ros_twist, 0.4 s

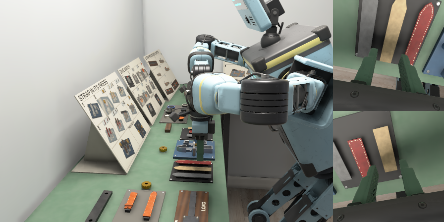R 362 -125 53, 0 0 -100, -4 -100 0, 35. L 369 258 66, -1 0 -100, -4 -100 0, 35. Base. Camera 379 1185 500, 10 -95 -30, -100 -10 -2

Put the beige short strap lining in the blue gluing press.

right_twist: {linear: {x: 0.033, y: -0.003, z: -0.066}, angular: {x: 0.00, y: 0.00, z: 0.00}}
right_gripper: {position: 0.035}
left_twist: {linear: {x: 0.000, y: 0.000, z: 0.000}, angular: {x: 0.00, y: 0.00, z: 0.00}}
left_gripper: {position: 0.035}
cmd_vel: {linear: {x: 0.000, y: 0.000}, angular: {z: 0.000}}
